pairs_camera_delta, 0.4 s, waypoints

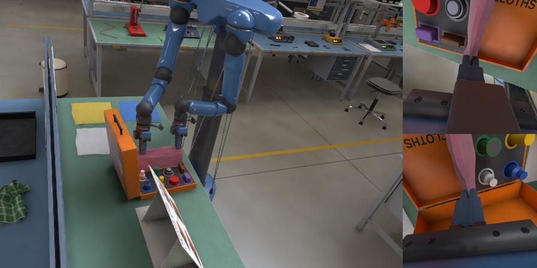R -296 89 1604, -11 92 37, 48 38 -79, 3. L -124 65 1696, -11 92 38, -48 -38 79, 2. Base. Camera 1978, 18 -81 -56

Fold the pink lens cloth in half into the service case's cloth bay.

R: position x=+3 y=+16 z=-5 rotation rx=-0.6 ry=+0.2 rz=-0.5 grip=-1 | L: position x=+4 y=+16 z=-4 rotation rx=-0.7 ry=+0.0 rz=-0.4 grip=-2 | base forward=+0 left=+0 turn_left=+0.0
